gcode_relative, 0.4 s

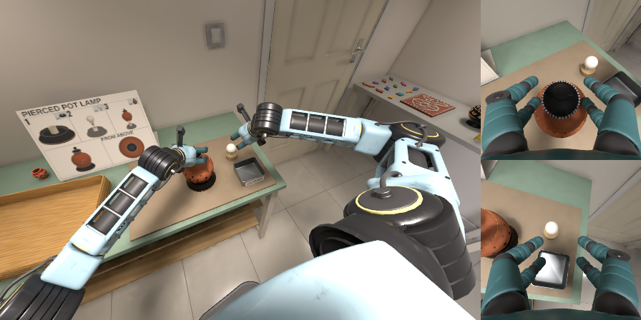R 520 -330 204, 63 -14 -77, 2 -98 19, 49, tips 19 -33 131, 19 33 131, -19 33 131, -19 -33 131. L 579 -147 174, 58 -52 -63, -67 -74 0, 65, tips 19 41 131, 19 -41 131, -19 -41 131, -19 41 131. Base. Camera 119 -46 628, 55 -37 -75, -55 -83 0

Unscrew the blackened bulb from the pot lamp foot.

T1 G91 G1 X0.0 Y0.0 Z0.0 A0.0 B0.0 C0.0 S49.9
T2 G91 G1 X0.0 Y0.1 Z-0.3 A0.0 B0.0 C0.0 S61.5
T2 M100 (thumb) 0.0 -6.2 0.3
T2 M100 (index) 0.0 6.2 0.0
T2 M100 (middle) 0.0 6.2 0.0
T2 M100 (ring) 0.0 -6.2 0.0
